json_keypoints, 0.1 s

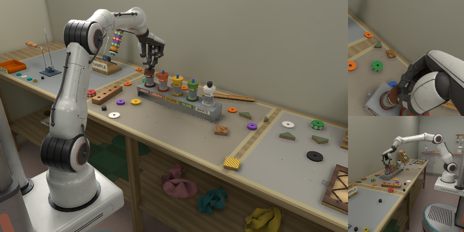R 717 340 980, 2 1 -100, 96 26 2, 11, tips 21 50 176, 34 81 177, 8 83 177, -14 61 80, -31 60 73. Base. Camera -250 -747 1518, 63 59 -50, 69 -73 1
{"arm": {"points": [715.5, 338.8, 1100.0, 702.4, 335.4, 979.7, 732.2, 343.6, 980.2], "thumb": [21.5, 49.7, 175.6], "index": [34.4, 81.1, 177.2], "middle": [7.6, 82.9, 176.7], "ring": [-14.3, 60.7, 79.6], "little": [-31.1, 59.5, 72.6]}, "base": [0.0, 0.0, 0.000]}

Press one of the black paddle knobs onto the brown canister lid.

{"arm": {"points": [716.9, 338.8, 1093.0, 707.1, 336.2, 973.0, 726.5, 341.5, 973.0], "thumb": [25.2, 82.1, 162.8], "index": [30.6, 65.3, 171.4], "middle": [7.9, 67.0, 169.6], "ring": [-14.5, 60.9, 78.9], "little": [-30.3, 59.5, 72.9]}, "base": [0.0, 0.1, 0.000]}
